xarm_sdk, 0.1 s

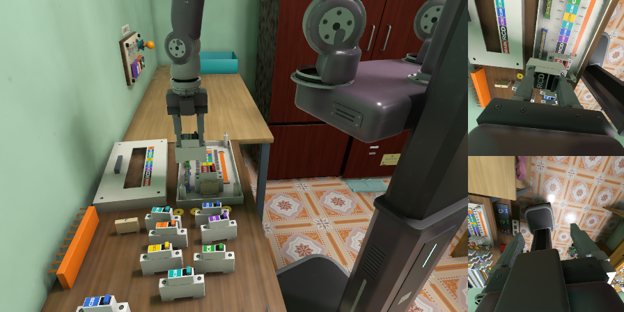R 388 -143 370, 0 0 -100, 0 -100 0, 94. L 238 434 175, -1 0 -100, -33 -94 1, 44. Base. Camera -372 630 502, 75 -40 -52, -46 -89 2
right.set_servo_cartesian([387.6, -143.4, 370.5, 179.9, 0.1, 0.0])
right.set_gripper_position(850)
left.set_servo_cartesian([237.7, 434.5, 174.8, 179.7, 0.7, -19.5])
left.set_gripper_position(402)
base.move(0.0, 0.0, 0.0)

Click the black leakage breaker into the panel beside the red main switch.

right.set_servo_cartesian([387.7, -144.0, 370.4, 180.0, 0.0, 0.0])
left.set_servo_cartesian([259.8, 393.0, 162.5, 179.2, 0.3, -20.0])
left.set_gripper_position(312)
